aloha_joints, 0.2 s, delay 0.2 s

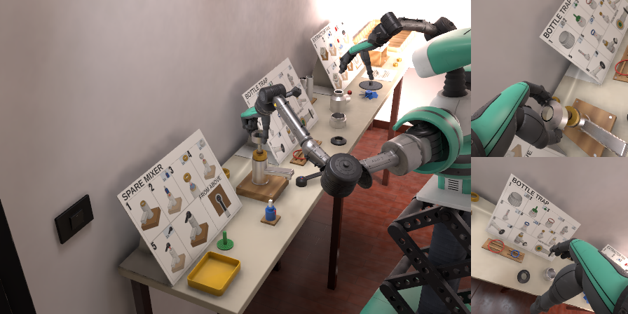R joints 128 44 -80 118 88 -97 74, 424 -84 323, 0 0 -100, 100 0 0, 96, tips 15 -12 123, 21 106 124, 4 106 125, -13 107 122, -28 104 102. L joints 83 71 -52 96 86 -77 2, 548 344 220, 0 0 -100, -93 37 0, 48, tips 15 -15 124, 24 -78 125, 6 -77 125, -10 -41 58, -21 -40 53. Torso joints 233. Camera -382 1601 1071, 55 -66 -51, -78 -62 -3
[1.448, 1.236, -0.908, 1.681, 1.508, -1.345, 0.027, 0.50, 0.015, -0.015, 0.124, 0.024, -0.078, 0.125, 0.006, -0.077, 0.125, -0.010, -0.041, 0.058, -0.021, -0.040, 0.053, 2.232, 0.766, -1.390, 2.061, 1.537, -1.697, 1.286, 1.00, 0.015, -0.012, 0.123, 0.021, 0.106, 0.124, 0.004, 0.106, 0.125, -0.013, 0.107, 0.122, -0.028, 0.104, 0.102, 0.233]

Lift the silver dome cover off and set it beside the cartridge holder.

[1.322, 1.495, -0.863, 1.678, 1.759, -1.271, -0.294, 0.34, 0.016, -0.029, 0.122, 0.023, -0.070, 0.124, 0.006, -0.071, 0.123, -0.010, -0.041, 0.057, -0.022, -0.041, 0.051, 2.231, 0.767, -1.390, 2.061, 1.537, -1.697, 1.285, 1.00, 0.015, -0.012, 0.123, 0.021, 0.106, 0.124, 0.004, 0.106, 0.125, -0.013, 0.107, 0.122, -0.028, 0.104, 0.102, 0.233]
